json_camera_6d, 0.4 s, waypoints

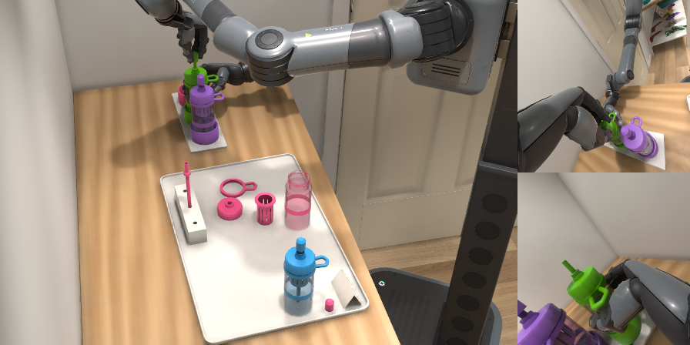R -161 -209 1965, -57 70 -44, -81 -37 46, 50, tips 17 11 124, 26 77 125, 6 79 125, -14 43 56. L -154 -282 1809, 1 77 64, -54 54 -65, 8, tips 17 -34 123, 25 -59 125, 6 -56 124, -14 -43 56. Camera 1183, 0 -77 -64
{"right": {"position": [-0.161, -0.209, 1.965], "rotation": [-0.156, -0.613, -0.775, -0.806, -0.374, 0.459], "gripper": 0.050, "thumb": [0.017, 0.011, 0.124], "index": [0.026, 0.077, 0.125], "middle": [0.006, 0.079, 0.125], "ring": [-0.014, 0.043, 0.056]}, "left": {"position": [-0.154, -0.282, 1.809], "rotation": [0.843, 0.340, -0.417, -0.538, 0.541, -0.647], "gripper": 0.008, "thumb": [0.017, -0.034, 0.123], "index": [0.025, -0.059, 0.125], "middle": [0.006, -0.056, 0.124], "ring": [-0.014, -0.043, 0.056]}}

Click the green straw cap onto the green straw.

{"right": {"position": [-0.160, -0.209, 1.965], "rotation": [-0.159, -0.613, -0.774, -0.801, -0.379, 0.464], "gripper": 0.035, "thumb": [0.019, 0.040, 0.119], "index": [0.027, 0.063, 0.122], "middle": [0.006, 0.062, 0.120], "ring": [-0.013, 0.043, 0.056]}, "left": {"position": [-0.162, -0.304, 1.877], "rotation": [0.834, 0.358, -0.420, -0.552, 0.537, -0.638], "gripper": 0.000, "thumb": [0.018, -0.045, 0.119], "index": [0.024, -0.052, 0.123], "middle": [0.006, -0.051, 0.122], "ring": [-0.014, -0.043, 0.056]}}
